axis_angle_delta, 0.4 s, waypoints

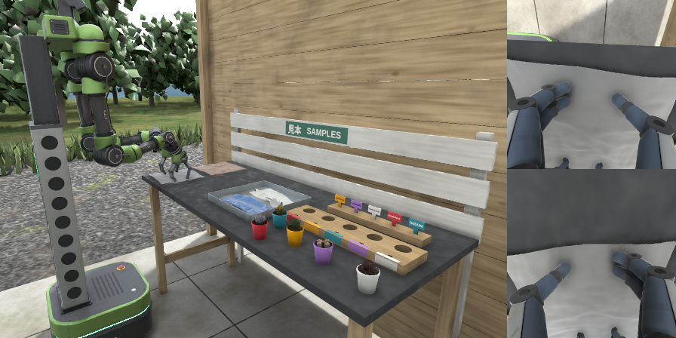R 481 -84 817, 0 0 -100, -100 4 0, 60, tips 0 -39 146, 12 38 147, -12 38 147. L 491 98 817, -1 0 -100, 100 -3 -1, 60, tips 0 39 146, 12 -38 147, -12 -38 147. Base. Camera -201 -1773 1320, 56 79 -25, 82 -58 -1

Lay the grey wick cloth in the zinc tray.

right position: -0.1 0.0 -0.3; rotation: -0.86 -0.50 0.07 0.1; gripper: 2.5; thumb: 0.0 2.1 -0.4; index: 0.0 -1.6 -0.3; middle: 0.0 -1.6 -0.3
left position: -0.1 -0.1 -0.2; rotation: -0.14 -0.99 0.08 0.1; gripper: 2.3; thumb: 0.0 -2.1 -0.5; index: 0.0 1.7 -0.3; middle: 0.0 1.7 -0.3
base: 0.0 0.0 0.0
